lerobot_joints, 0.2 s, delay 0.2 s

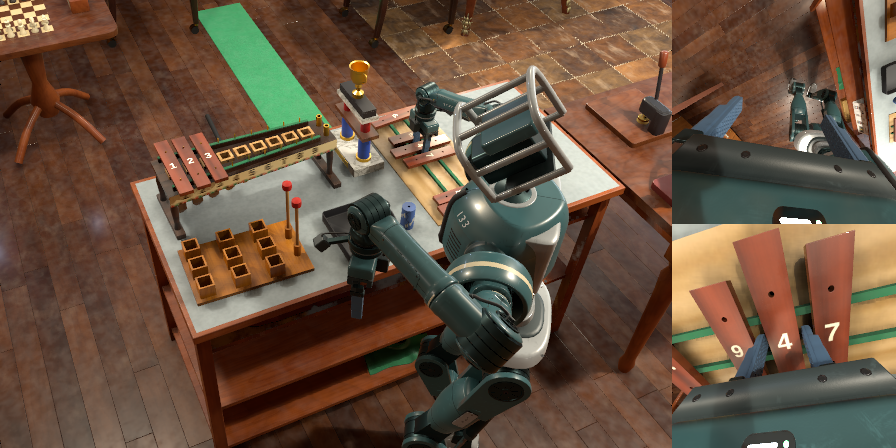R joints -4 69 3 52 -105 76 104, 283 -709 26, 0 0 -100, -62 78 0, 48. L joints 3 126 30 117 -43 98 -140, 292 297 459, 0 0 -100, 0 -100 0, 110. Torso joints 444. Base. Camera 159 1213 1577, 14 -69 -71, -97 -23 2
{"right_j1.pos": -4.3, "right_j2.pos": 69.4, "right_j3.pos": 3.0, "right_j4.pos": 52.4, "right_j5.pos": -105.4, "right_j6.pos": 76.5, "right_j7.pos": 104.5, "right_grip.pos": 44, "left_j1.pos": 3.3, "left_j2.pos": 125.9, "left_j3.pos": 30.3, "left_j4.pos": 117.0, "left_j5.pos": -42.6, "left_j6.pos": 98.2, "left_j7.pos": -140.5, "left_grip.pos": 100, "t1.pos": 443.9, "forward.pos": 0.0, "left.pos": 0.0, "turn_left.pos": 0.0}

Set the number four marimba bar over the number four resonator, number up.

{"right_j1.pos": -4.0, "right_j2.pos": 69.3, "right_j3.pos": 2.8, "right_j4.pos": 52.3, "right_j5.pos": -105.6, "right_j6.pos": 76.3, "right_j7.pos": 104.4, "right_grip.pos": 28, "left_j1.pos": 3.3, "left_j2.pos": 125.9, "left_j3.pos": 30.3, "left_j4.pos": 117.0, "left_j5.pos": -42.6, "left_j6.pos": 98.2, "left_j7.pos": -140.5, "left_grip.pos": 100, "t1.pos": 443.9, "forward.pos": 0.1, "left.pos": 0.1, "turn_left.pos": 0.0}
